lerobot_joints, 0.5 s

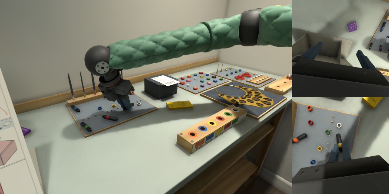R joints 84 27 -96 98 69 -103 136, 790 -79 38, 11 -41 -90, -91 -40 8, 13. L joints 91 53 -82 97 91 -98 44, 818 333 237, 0 0 -100, 0 -100 0, 110. Torso joints 617. Base. Camera 297 182 349, 73 -52 -45, -58 -81 -1
{"right_j1.pos": 84.1, "right_j2.pos": 26.6, "right_j3.pos": -96.4, "right_j4.pos": 97.6, "right_j5.pos": 69.3, "right_j6.pos": -102.8, "right_j7.pos": 136.4, "right_grip.pos": 12, "left_j1.pos": 91.3, "left_j2.pos": 52.7, "left_j3.pos": -82.3, "left_j4.pos": 97.0, "left_j5.pos": 91.4, "left_j6.pos": -98.3, "left_j7.pos": 44.4, "left_grip.pos": 100, "t1.pos": 616.5, "forward.pos": 0.0, "left.pos": 0.0, "turn_left.pos": 0.0}

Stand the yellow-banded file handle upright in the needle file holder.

{"right_j1.pos": 85.7, "right_j2.pos": 32.3, "right_j3.pos": -95.6, "right_j4.pos": 100.2, "right_j5.pos": 87.1, "right_j6.pos": -102.1, "right_j7.pos": 122.3, "right_grip.pos": 7, "left_j1.pos": 91.3, "left_j2.pos": 52.6, "left_j3.pos": -82.3, "left_j4.pos": 96.9, "left_j5.pos": 91.4, "left_j6.pos": -98.3, "left_j7.pos": 44.4, "left_grip.pos": 100, "t1.pos": 616.2, "forward.pos": 0.0, "left.pos": 0.0, "turn_left.pos": 0.0}
